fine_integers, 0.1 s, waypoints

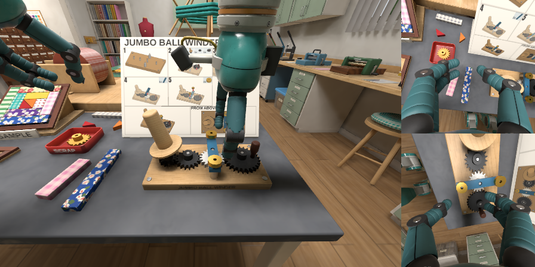R 408 -44 117, 10 2 -99, 99 -7 10, 61, tips 0 -40 146, 12 38 147, -12 38 147. L 463 245 201, 58 1 -81, 10 -99 7, 31, tips 0 25 146, 12 -24 147, -12 -23 146. Base. Head 0 32. Camera 198 1 252, 85 0 -53, 0 -100 0
40808,-4381,11726,22588,20980,1337,6058,0,-3959,14567,1152,3796,14670,-1151,3822,14671,46252,24498,20111,29557,1874,9480,3137,0,2491,14559,1152,-2376,14672,-1151,-2336,14643,0,0,0,17,5617

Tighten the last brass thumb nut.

43166,-10115,16106,15722,22789,5133,6093,0,-4031,14530,1151,3805,14671,-1151,3850,14669,46220,24449,20146,29587,1878,9427,3076,0,2501,14556,1152,-2303,14663,-1151,-2318,14635,-2,-16,-2,127,5521
